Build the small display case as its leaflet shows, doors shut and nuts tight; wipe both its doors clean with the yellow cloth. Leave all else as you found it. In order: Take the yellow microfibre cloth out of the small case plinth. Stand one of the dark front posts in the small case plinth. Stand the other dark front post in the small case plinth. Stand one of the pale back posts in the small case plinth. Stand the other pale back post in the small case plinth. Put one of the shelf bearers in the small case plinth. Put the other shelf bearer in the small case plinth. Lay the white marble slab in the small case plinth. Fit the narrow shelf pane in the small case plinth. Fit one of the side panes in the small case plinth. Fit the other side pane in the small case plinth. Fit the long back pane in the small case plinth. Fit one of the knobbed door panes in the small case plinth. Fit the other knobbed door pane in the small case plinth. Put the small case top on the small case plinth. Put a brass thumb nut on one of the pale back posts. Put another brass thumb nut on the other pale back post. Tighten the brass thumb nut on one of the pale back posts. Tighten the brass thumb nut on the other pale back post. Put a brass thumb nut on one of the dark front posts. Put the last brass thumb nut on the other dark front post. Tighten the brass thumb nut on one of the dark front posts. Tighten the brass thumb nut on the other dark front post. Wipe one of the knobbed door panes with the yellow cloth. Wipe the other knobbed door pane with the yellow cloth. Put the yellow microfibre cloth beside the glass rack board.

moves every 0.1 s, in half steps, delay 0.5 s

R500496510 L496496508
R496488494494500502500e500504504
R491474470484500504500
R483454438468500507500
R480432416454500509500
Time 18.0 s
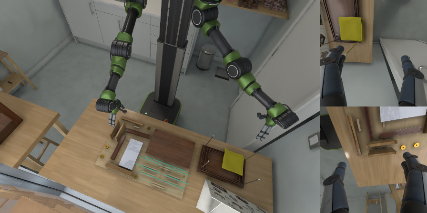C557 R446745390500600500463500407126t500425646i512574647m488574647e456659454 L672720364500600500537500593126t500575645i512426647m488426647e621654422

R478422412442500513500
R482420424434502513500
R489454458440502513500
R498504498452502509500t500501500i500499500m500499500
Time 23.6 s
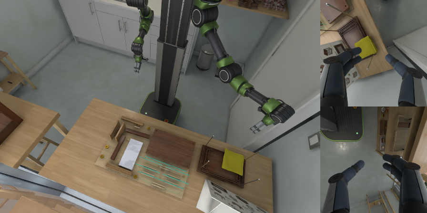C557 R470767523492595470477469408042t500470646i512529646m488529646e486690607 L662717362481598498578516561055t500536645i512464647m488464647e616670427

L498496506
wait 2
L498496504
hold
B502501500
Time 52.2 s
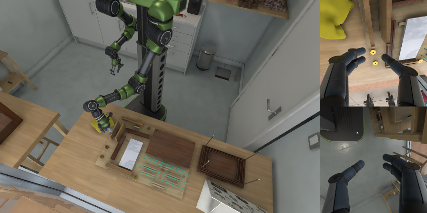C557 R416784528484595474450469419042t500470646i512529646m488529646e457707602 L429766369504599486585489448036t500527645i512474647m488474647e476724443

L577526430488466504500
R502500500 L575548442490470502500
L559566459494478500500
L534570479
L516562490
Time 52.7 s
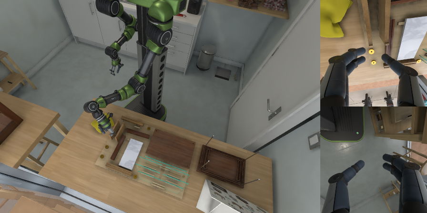C557 R416784528484595474450469419042t500470646i512529646m488529646e457707602 L431766367504599485587489451036t500527645i512474647m488474647e476724442

L506540496
L502520500
hold
hold
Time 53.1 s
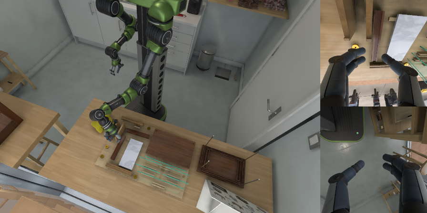C557 R416784528484595474450469419042t500470646i512529646m488529646e457708602 L442772357505598480594488467036t500527645i512474647m488474647e480724439

hold
L502508502
L502518500
L502532498500502500500
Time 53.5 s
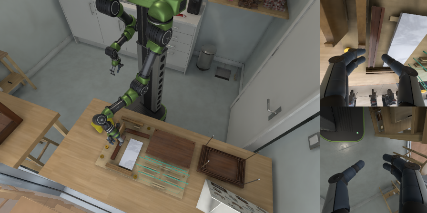C557 R416784528484595474450469419042t500470646i512529646m488529646e457708602 L444780356506598480594488469036t500527645i512474647m488474647e480724438

L502542498500504500500
L502548498
L502550498
L502544498
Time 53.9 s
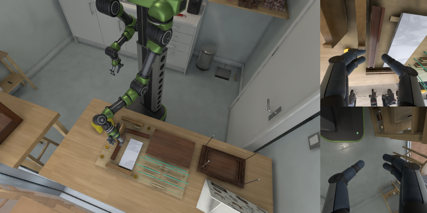C557 R416784528484595474450469419042t500470646i512529646m488529646e457708602 L444781356506598480594488469036t500527645i512474647m488474647e480724438

L502534498
L502520498
L502510500
hold
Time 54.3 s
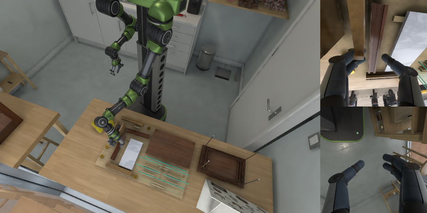C557 R416784528484595474450469419042t500470646i512529646m488529646e457708602 L444788355506598480594488468036t500527645i512474647m488474647e480724438

Lt500496500i500505500m500504500
Lt500488500i500512500m500512500
Lt500493499i500506499m500506499
Lt500486494i500511496m500511496
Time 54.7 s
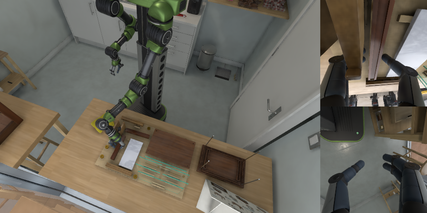C557 R416784528484595474450469419042t500470646i512529646m488529646e457708602 L444794355506598480594488467036t500527645i512474647m488474647e479723436

Lt500478488i500517492m500516492
Lt500477488i500519492m500518492
Lt500477490i500521492m500521492
Lt500479491
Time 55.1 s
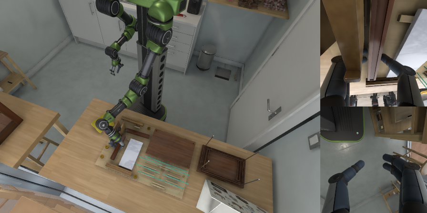C557 R416784528484595474450469419042t500470646i512529646m488529646e457708602 L444794355506598480594488468024t500521646i512480647m488480647e479723436

hold
hold
hold
hold
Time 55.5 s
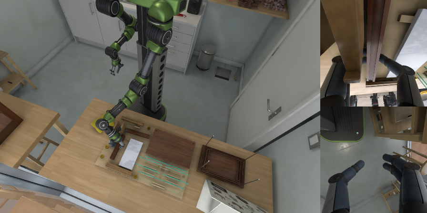C557 R416784528484595474450469419042t500470646i512529646m488529646e457708602 L444794355506598480594488467020t500517643i512480646m488480646e479723436

Lt500489496i500511496m500511496
Lt500499500i500501500m500501500
Lt500501500i500499500m500499500
Lt500502500i500497500m500497500
Lt500503500i500497500m500497500
Li500497500m500497500
hold
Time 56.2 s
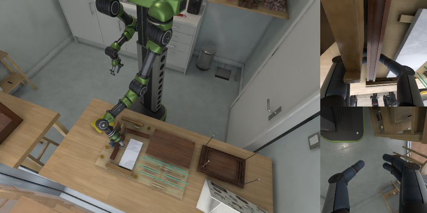C557 R416784528484595474450469419042t500470646i512529646m488529646e457708602 L444794355506598480594488467021t500518643i512480646m488481646e479723436

Lt500502501i500498500m500498500
Lt500503501i500498500m500498500
hold
hold
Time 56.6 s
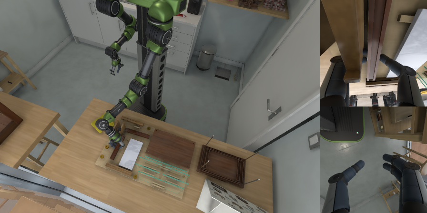C557 R416784528484595474450469419042t500470646i512529646m488529646e457708602 L444794355506598480594488467027t500521644i512477646m488477646e479723436

Lt500501500
hold
Lt500501500
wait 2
L496496502
L494494504t500498501i500504500m500504500
L494494504498500500500t500490501i500511500m500511500
Lt500495499i500504499m500504499
Lt500501500i500502500m500502500
L500498502t500494498i500504499m500504499
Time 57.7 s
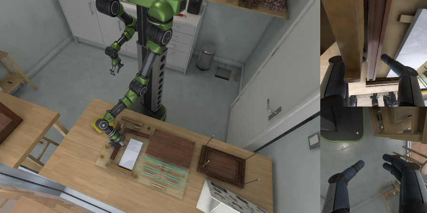C557 R416784528484595474450469419042t500470646i512529646m488529646e457708602 L444794355506598480594488467034t500526645i512474646m488474646e479723436

Lt500483494i500513496m500513496
Lt500473488i500520492m500520492
Lt500473487i500522491m500522491
hold
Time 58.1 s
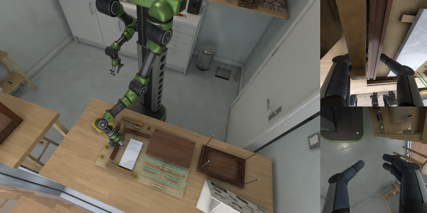C557 R416784528484595474450469419042t500470646i512529646m488529646e457708602 L443793355506598479594488468024t500521645i512480646m488480646e479723436

Lt500475488
hold
hold
hold
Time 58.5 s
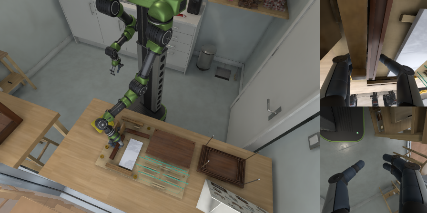C557 R416784528484595474450469419042t500470646i512529646m488529646e457708602 L443793355506598479594487468020t500518644i512481646m488481646e478723437

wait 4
L500498502
hold
hold
L502486502502502504500
L502470502504502508500
L502446502
L502426500502500506500
L506416486494494506500
L511414468484486510500
L515412444470476515500
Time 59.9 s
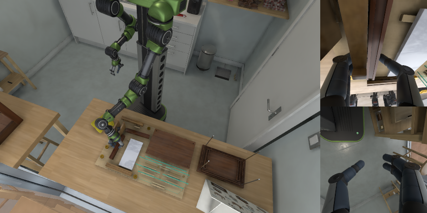C557 R416784528484595474450469419042t500470646i512529646m488529646e457708602 L443793355505598479594488467020t500518644i512481646m488481646e479723437

L516408426460466523500
L510406422451460529500
L504406424447456535500t500476489i500522491m500523491
L497410432447456539500
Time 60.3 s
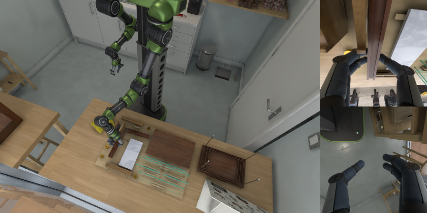C557 R416784528484595474450469419042t500470646i512529646m488529646e457708602 L443783355501598480594492467020t500518644i512481646m488481646e481724438

L493412438447456543500
L493414446449458547500
L493414450449458549500
L495416456453458551500
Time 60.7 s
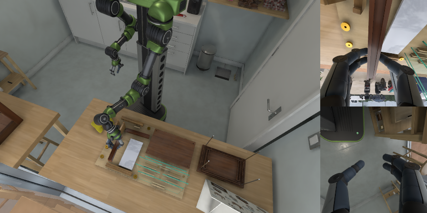C557 R416784528484595474450469419042t500470646i512529646m488529646e457708602 L445769344496592461599498484020t500518644i512481646m488481646e482724437

L495416460455458553500
L497414464455460555500
L499416466457460555500
L501416470459460557500
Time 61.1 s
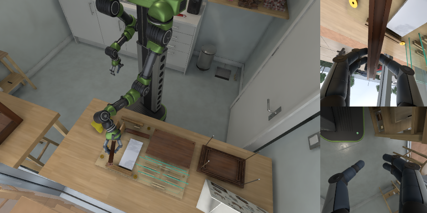C557 R416784528484595474450469419042t500470646i512529646m488529646e457708602 L444754332490575434598518506020t500518644i512481646m488481646e483724436

L503414472461462559500
L503414476461462561500
L504414478461464561500
L504414482463464563500
